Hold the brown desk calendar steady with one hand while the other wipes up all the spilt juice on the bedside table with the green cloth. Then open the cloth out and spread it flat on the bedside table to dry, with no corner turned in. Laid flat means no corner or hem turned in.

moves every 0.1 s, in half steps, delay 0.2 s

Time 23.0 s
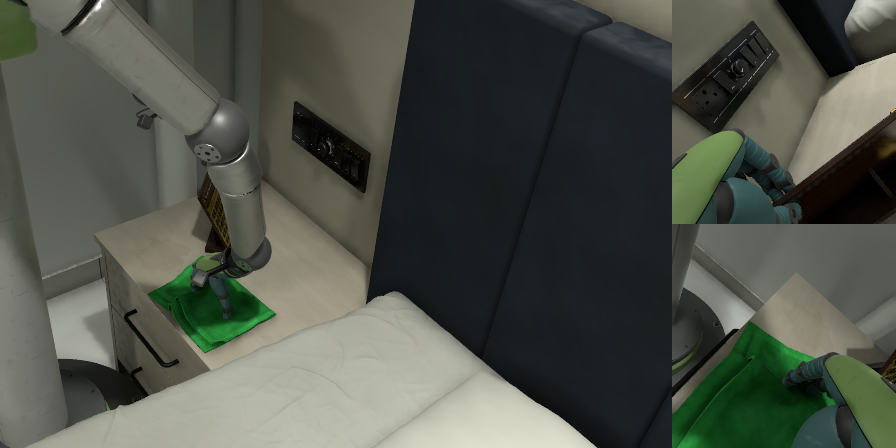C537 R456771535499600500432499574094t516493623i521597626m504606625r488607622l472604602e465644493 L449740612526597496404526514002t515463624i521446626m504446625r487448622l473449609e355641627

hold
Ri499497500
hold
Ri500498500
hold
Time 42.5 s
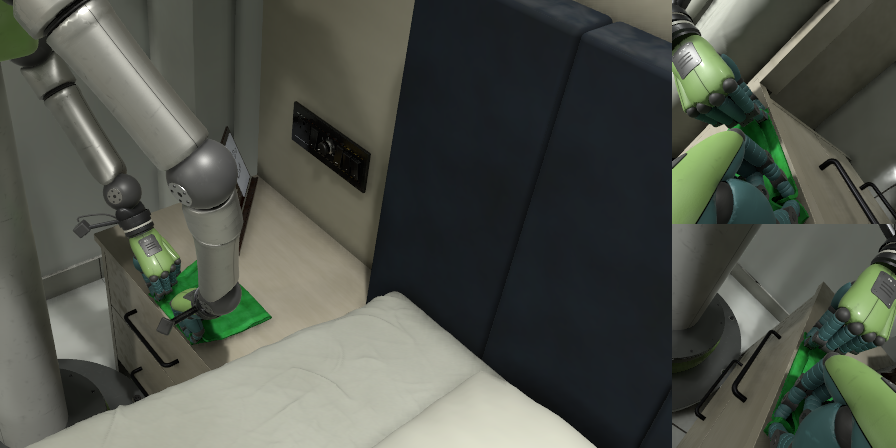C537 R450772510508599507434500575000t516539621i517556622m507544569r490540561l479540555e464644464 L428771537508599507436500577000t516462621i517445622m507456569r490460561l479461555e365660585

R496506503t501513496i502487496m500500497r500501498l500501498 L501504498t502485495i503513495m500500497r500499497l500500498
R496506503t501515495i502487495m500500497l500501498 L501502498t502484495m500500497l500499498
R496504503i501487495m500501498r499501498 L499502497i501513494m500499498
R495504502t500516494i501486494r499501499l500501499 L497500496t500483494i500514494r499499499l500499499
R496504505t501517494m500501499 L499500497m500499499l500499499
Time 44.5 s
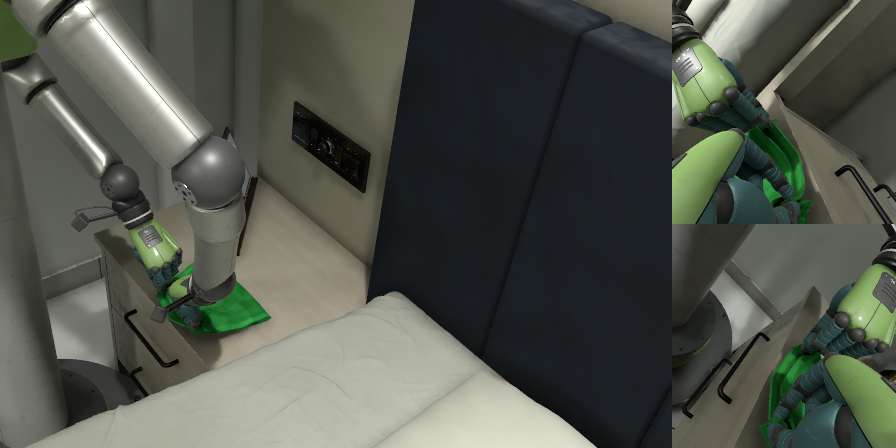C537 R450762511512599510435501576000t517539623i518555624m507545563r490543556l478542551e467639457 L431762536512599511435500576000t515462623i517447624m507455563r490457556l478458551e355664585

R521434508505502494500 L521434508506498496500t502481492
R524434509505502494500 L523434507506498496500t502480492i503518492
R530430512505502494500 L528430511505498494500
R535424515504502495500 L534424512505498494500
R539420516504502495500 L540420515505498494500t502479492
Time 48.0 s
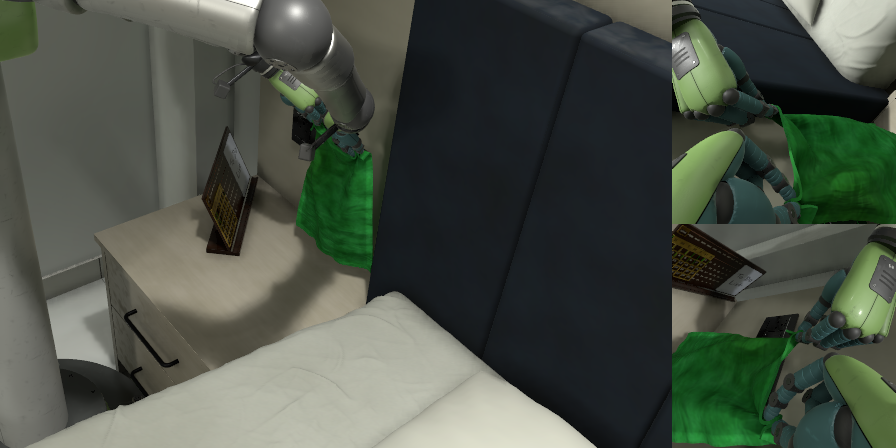C537 R523686555550581531446500584000t513546621i527550623m507545563r490543556l478542551e491589463 L502686580539581544425500566000t515462624i517448624m507455563r490457556l478458551e389637605

Ri496488494
Rt511511496i501484492
hold
Ri496489494
Ri498487494
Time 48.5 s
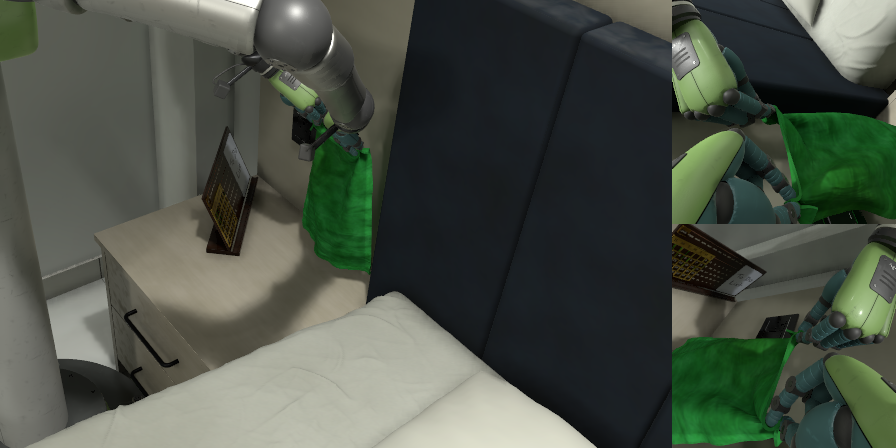C537 R523687555550581531446500584000t509550619i523548623m507545563r490543556l478542551e491589463 L502686580539581544425500566000t515462624i517448624m507455563r490457556l478458551e389637605

hold
hold
Ri500486493
Rt510511496
hold
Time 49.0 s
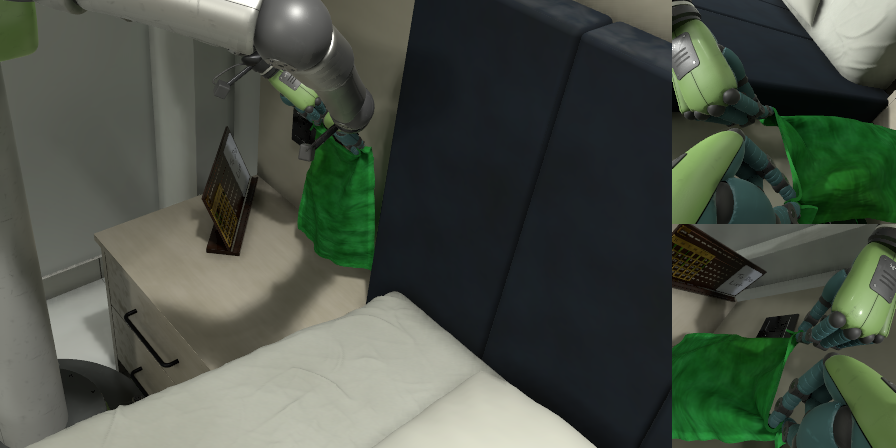C537 R523687555550581531446500584000t507549619i520548623m507545563r490543556l478542551e491589463 L502686580539581544425500566000t515462624i517448624m507455563r490457556l478458551e389637605

hold
hold
hold
hold
hold
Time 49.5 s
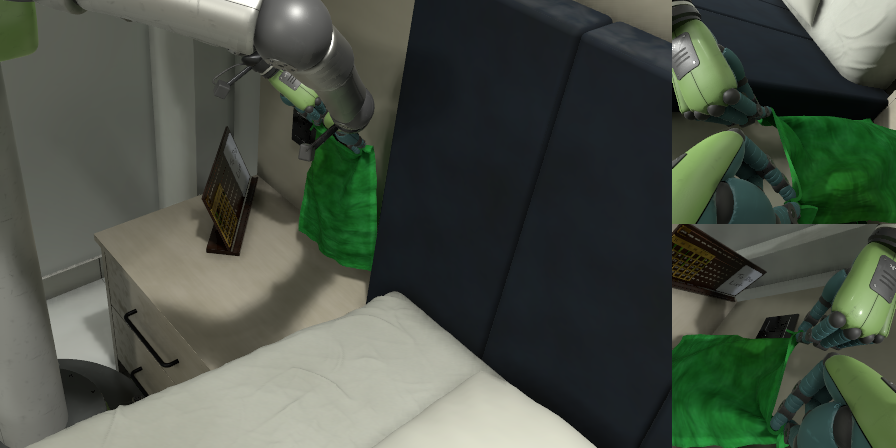C537 R523687555550581531446500584000t504549619i517548623m507545563r490543556l478542551e491589463 L502686580539581544425500566000t515462624i517448624m507455563r490457556l478458551e389637605

hold
hold
hold
hold
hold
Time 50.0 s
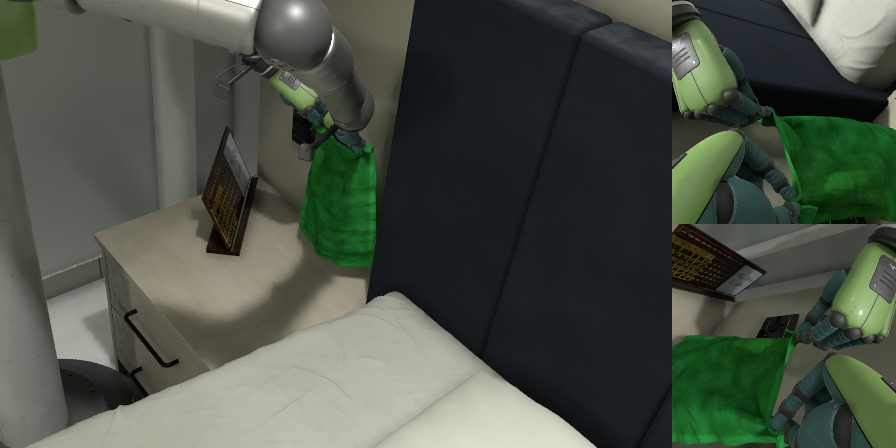C537 R523687555550581531446500584000t504549619i517548623m507545563r490543556l478542551e491589463 L502686580539581544425500566000t515462624i517448624m507455563r490457556l478458551e389637605

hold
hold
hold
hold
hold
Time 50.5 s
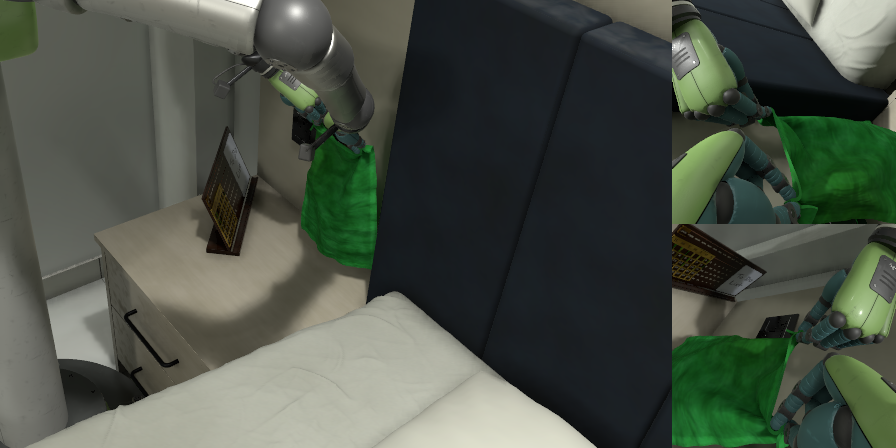C537 R523687555550581531446500584000t504549619i517548623m507545563r490543556l478542551e491589463 L502686580539581544425500566000t515462624i517448624m507455563r490457556l478458551e389637605

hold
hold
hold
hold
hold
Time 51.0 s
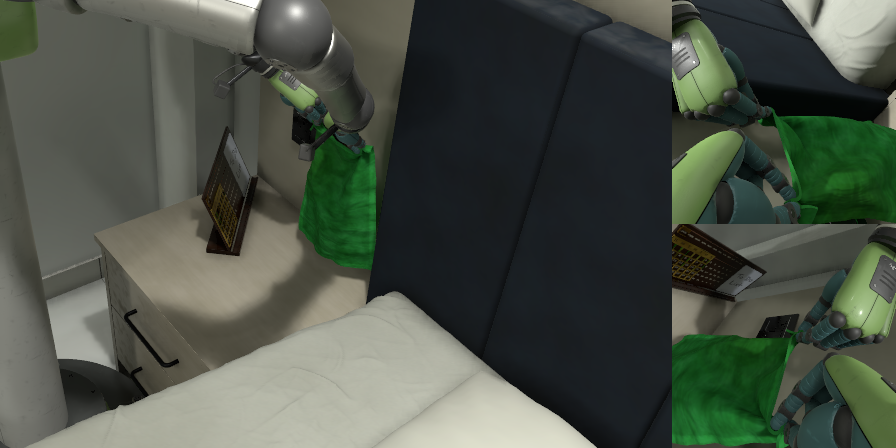C537 R523687555550581531446500584000t504549619i517548623m507545563r490543556l478542551e491589463 L502686580539581544425500566000t515462624i517448624m507455563r490457556l478458551e389637605

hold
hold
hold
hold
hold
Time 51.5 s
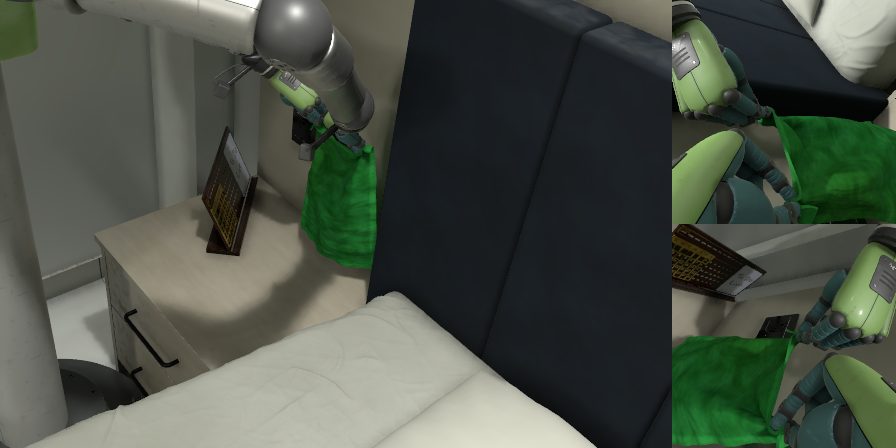C537 R523687555550581531446500584000t504549619i517548623m507545563r490543556l478542551e491589463 L502686580539581544425500566000t515462624i517448624m507455563r490457556l478458551e389637605

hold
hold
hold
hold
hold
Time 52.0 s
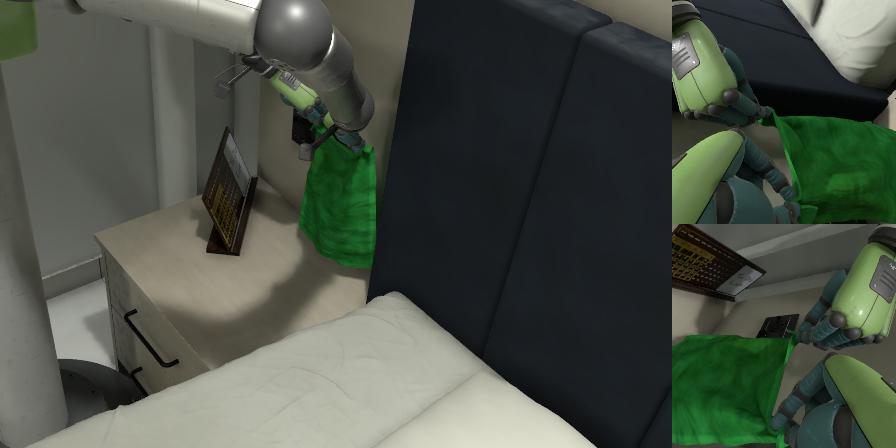C537 R523687555550581531446500584000t504549619i517548623m507545563r490543556l478542551e491589463 L502686580539581544425500566000t515462624i517448624m507455563r490457556l478458551e389637605

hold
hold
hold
R492516494498498504500 L492514494497500501500e497498505
R484530488497498507500 L484530488494502504500e496498509
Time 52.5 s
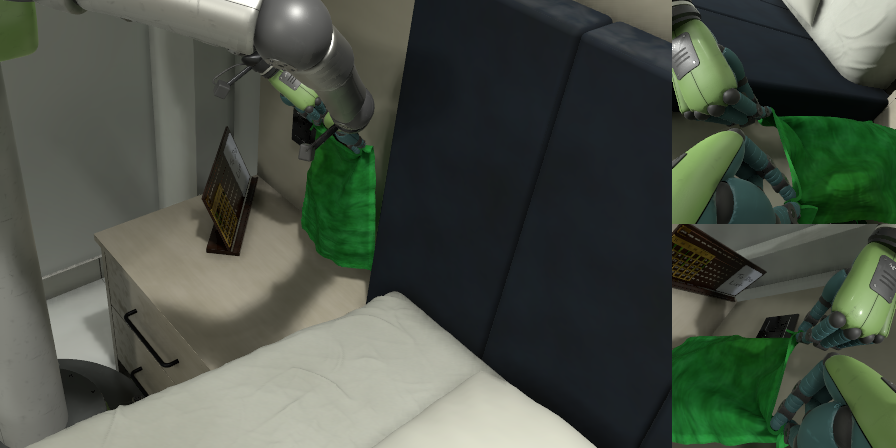C537 R523687555550581531446500584000t504549619i517548623m507545563r490543556l478542551e491589463 L502686580539581544425500566000t515462624i517448624m507455563r490457556l478458551e389637605

R477542482497498507500 L477542482491502505500e489508504
R475546479497498507500 L474546481491500505500e484518497
R474548476497500507500 L470548479492500503500e479522492
R472548475496500509500 L469548476492500503500
R470548475496498509500 L467548475491502505500
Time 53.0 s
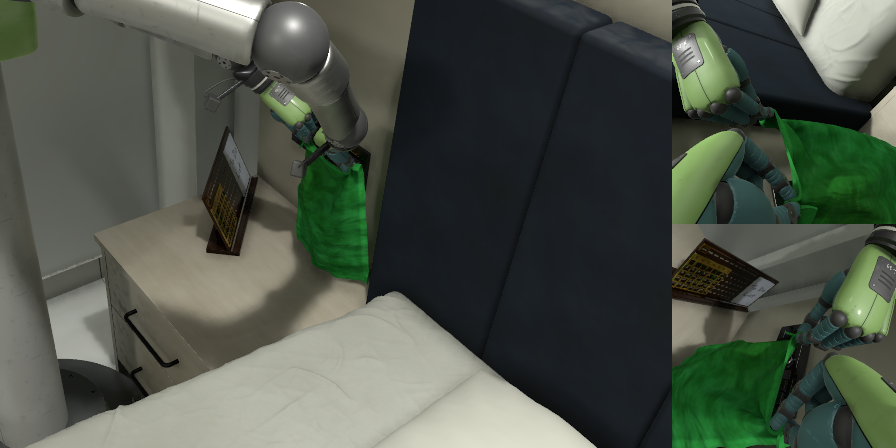C537 R518696551544585530445500584000t504549619i517547623m507545563r490543556l478542551e491593462 L497696575537585539425502567000t515462624i517448624m507455563r490457556l478458551e387639606

R466546475497498507500 L466548475491502505500
R460550472497498507500 L462550473492500503500
R456556468497498507500 L456556468490500502500
R453562464497498507500 L450562465489500504500
R449564462494500508500 L448564464491502505500
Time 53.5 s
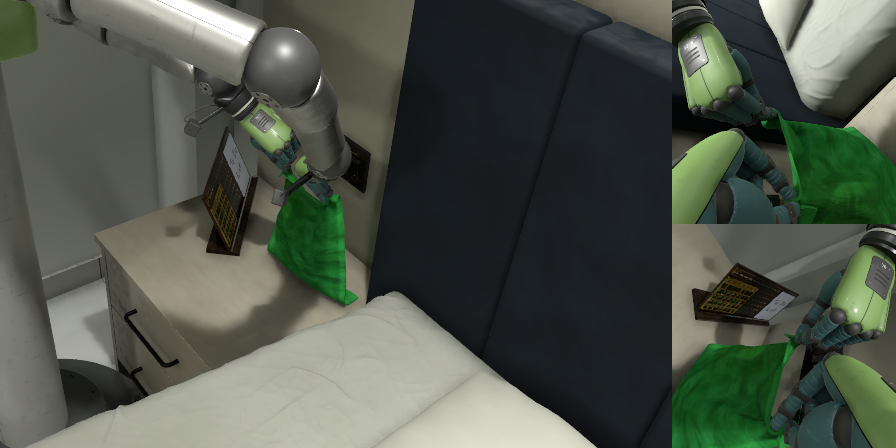C537 R508710543537589527444498583000t504549619i518547623m507545563r490543556l478542551e489601461 L487709567535588531426505567000t515462624i517448624m507455563r490457556l478458551e381645603

R448566461494500508500 L447566463492502503500
R449564462497498507500 L448564464492500503500
R448564461497498507500 L447564463491500505500
R448564461497498507500 L448564461491502505500
R447562463497498507500 L447562463492502503500
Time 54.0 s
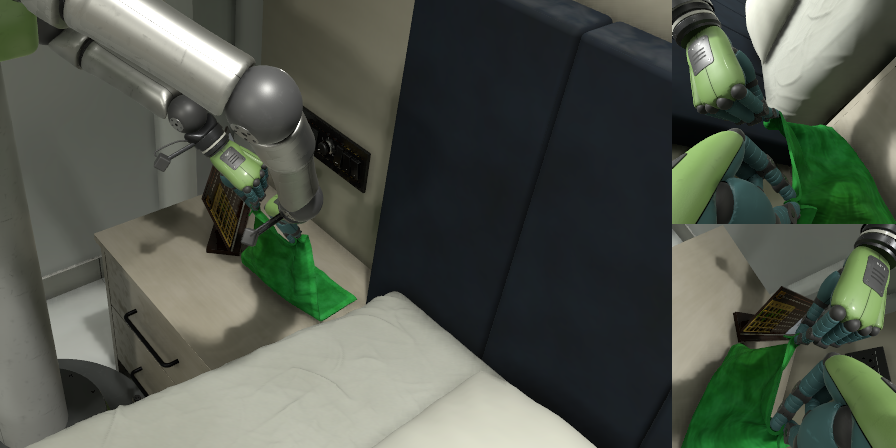C537 R494727532531592523443498582000t504549619i518547623m507545563r490543556l478542551e484612457 L473727557532592524426508567000t515462624i517448624m507455563r490457556l478458551e371654597

R451558463497498507500 L448556464492500503500
R452552466497498507500 L449554467492500503500
R449550467496498509500 L449552467492500503500
R448552466496500509500 L448550466491500505500
R448550466497500507500 L448548466491502505500
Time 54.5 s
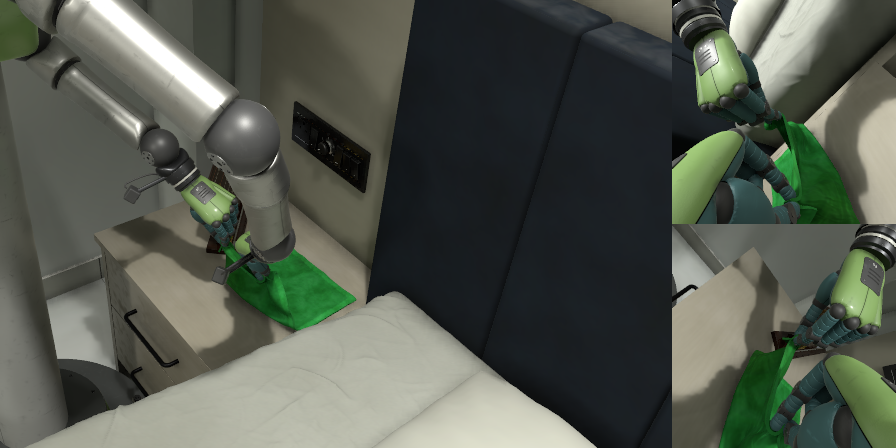C537 R479745521523595520442497581000t504548619i518547622m507545563r490543556l478542551e477625455 L458744546529594516426512567000t515462624i517448624m507455563r490457556l478458551e361661589

R449548467495498506500 L449548467491502505500
R452544470495498506500 L453546468490500502500
R455542474496498509500 L458542471490500502500
R463536480496498509500 L467536475492502503500t503479492
R469532485497498507500 L475534479491502505500
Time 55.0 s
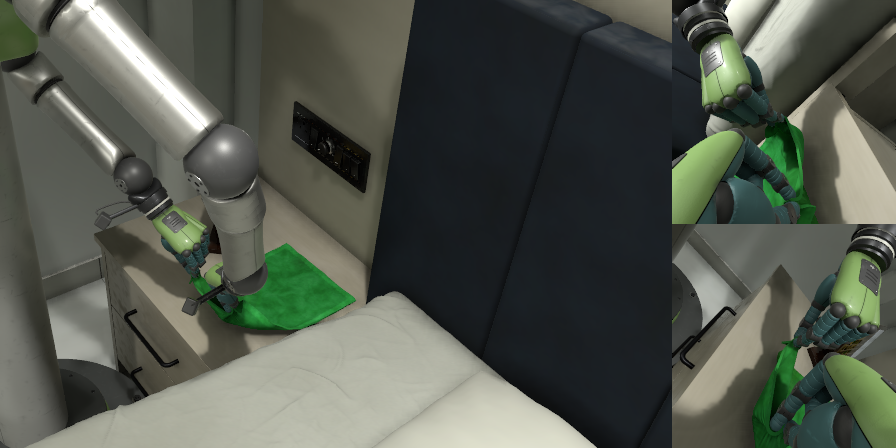C537 R465757513516597516441496581000t504548619i518547622m507545563r490543556l478542551e470633455 L445757537526596507426515566000t515462623i517448624m507455563r490457556l478458551e357663583

R470532488497500507500 L476532482491500505500
R474534490497500505500 L478532485
R475534492498498504500 L479534488496500503500i504519491
R478530494 L482532487
R482524496 L486526491
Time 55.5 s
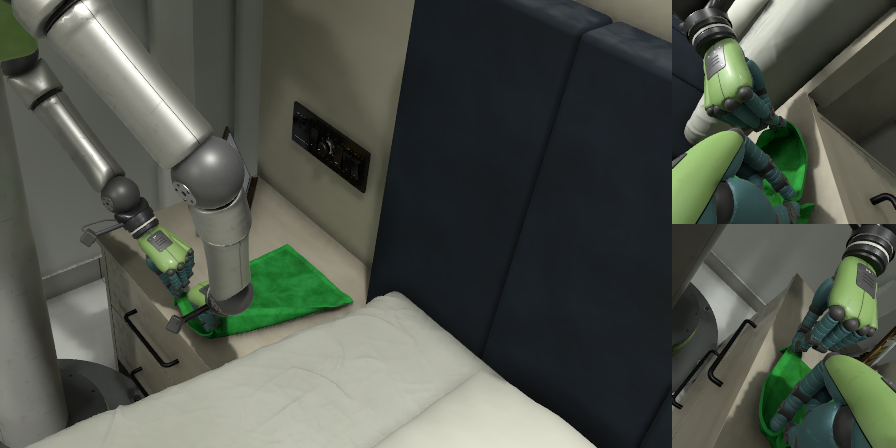C537 R458765509510599514441495580000t504548619i518546622m507545563r490543556l478542551e467639458 L439765532524597501426517565000t514462624i517447624m507455563r490457556l478458551e360663580

R490514497 L492514494
hold
L500500500
hold
hold
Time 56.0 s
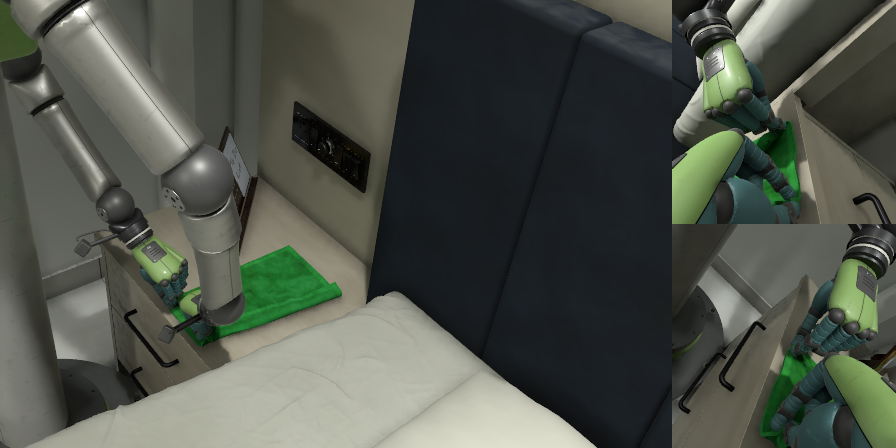C537 R455770508510599514440495580000t504548619i518546622m507545563r490543556l478542551e463643460 L436770530523597500426517565000t514462624i517447624m507455563r490457556l478458551e363663575

hold
R507486503501502498500 L505486503503500499500
R516468508500504496500 L514470507505498498500
R523454511501504494500 L521456512505498498500
R526448515503502495500 L524448518507498499500
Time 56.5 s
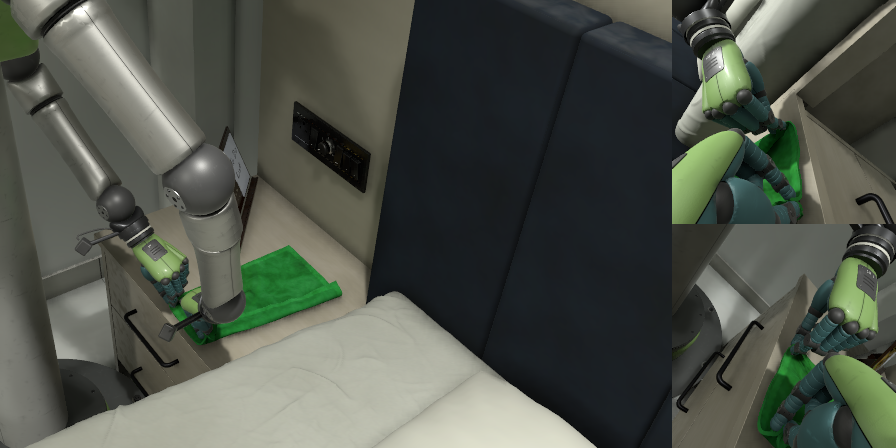C537 R456768509511598514441495581000t504548619i518546622m507545563r490543556l478542551e463642459 L437768530523597502426516566000t514462624i517447624m507455563r490457556l478458551e361663576

R531444519503502495500 L529444523507498499500
R535442524503504495500 L534442525507498499500
R541438526503504495500 L540438528505498498500t503479491
R547432532503504495500 L546432533506498496500
R548428534502502496500 L547430536508498497500
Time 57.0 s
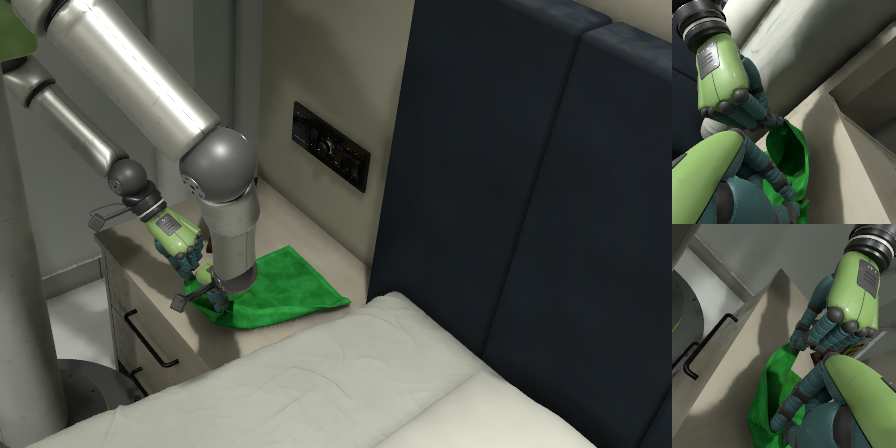C537 R464753514517597515443497582000t504548619i518546622m507545563r490543556l478542551e471632452 L445753537524597508425513565000t514462624i517447624m507455563r490457556l478458551e354664582

R552426536502502496500 L549426537507498499500
R553426537503504495500 L551424538507498499500
R552426536503504495500 L551424538505498498500
R553424537503504495500 L552426539505498498500
R554426539503502495500 L553428541507498499500
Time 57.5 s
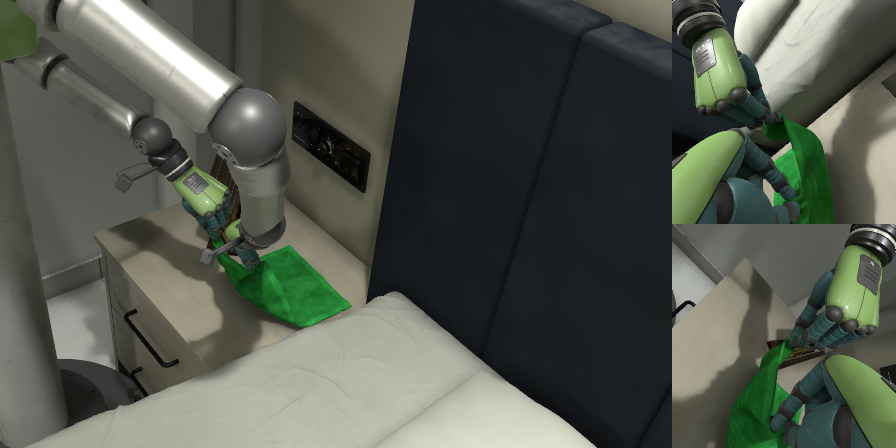C537 R478733524522596517446498584000t504548619i518546622m507545563r490543556l478542551e480617452 L458733547526595515424510564000t514462624i517447624m507455563r490457556l478458551e357662590

R554432539503502495500 L556430540507498499500
R554436539503504495500 L553436541507498499500
R558438541503504495500 L557438543507498499500
R559440544503502495500 L559440544507498499500
R557444543502502496500 L557442543507498499500
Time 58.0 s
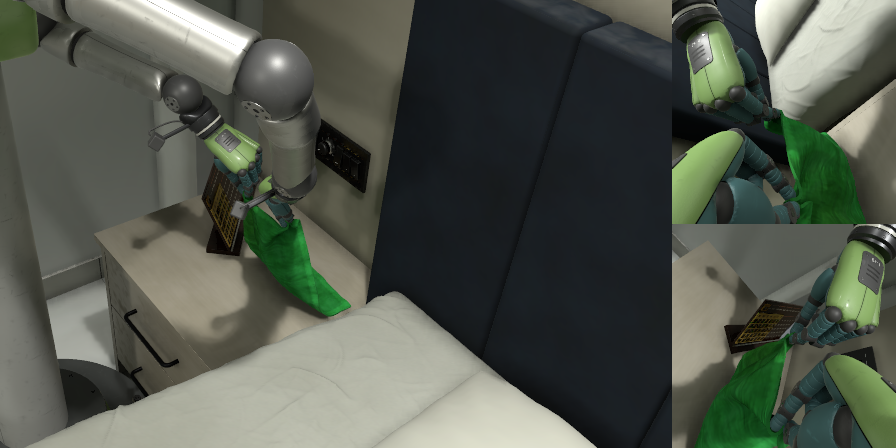C537 R493714535528594518448498586000t504548619i518546622m507545563r490543556l478542551e487602456 L472714559526594522423507563000t514462624i517447624m507455563r490457556l478458551e366656598

R559444544503504495500 L556442545507498499500
R556448540501504494500 L553446543505498498500
R548452534501504494500 L547454536505498498500
R544456532503504495500 L543458532507498499500
R540464528503504495500 L539464530507496499500
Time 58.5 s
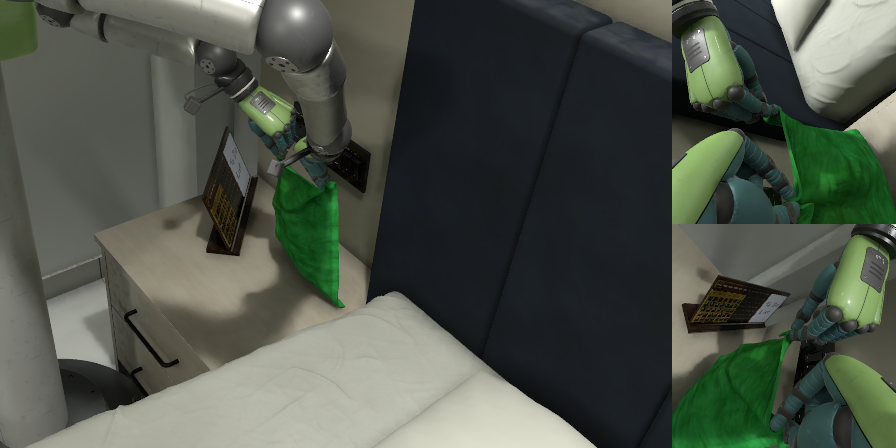C537 R508699546533593519451499587000t504548619i518546622m507545563r490543556l478542551e491591464 L487699571527592527422504562000t514462624i517447624m507455563r490457556l478458551e378647603

R536470526503502495500 L535470528508496497500
R531474524501502494500 L530476525508498497500e525474508
R527482517501504494500 L524482520507498499500e522474510
R521488512503504495500 L519486516505498498500e518478509
R511494505502502496500 L509492509
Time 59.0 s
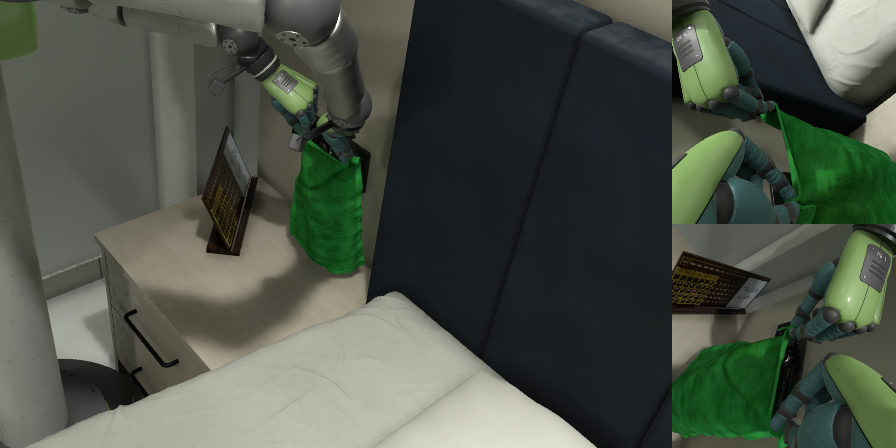C537 R518691554538590520453500588000t504548619i518546622m507545563r490543556l478542551e493584470 L497691579527590534420501560000t514462624i517447624m507455563r490457556l478458551e386640605

hold
hold
hold
hold
R500500500 L500502500502500501500
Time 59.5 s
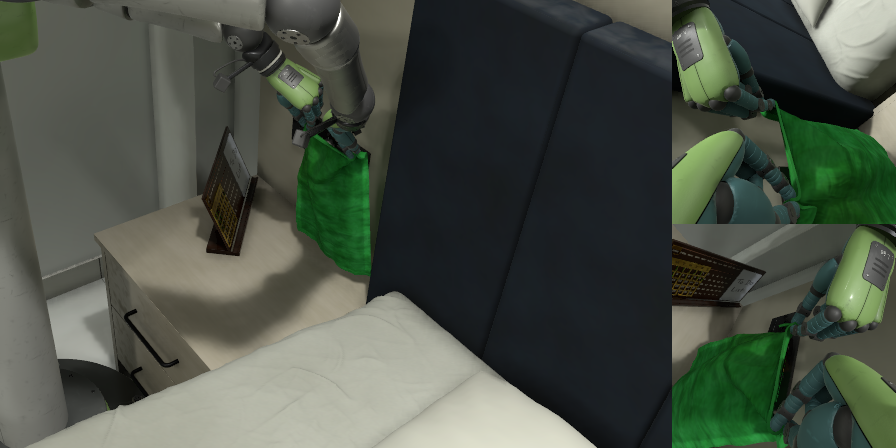C537 R520689555540589520455500589000t504548619i518546622m507545563r490543556l478542551e493584471 L499689580528589536420501560000t514462624i517447624m507455563r490457556l478458551e388637606

hold
hold
hold
hold
hold
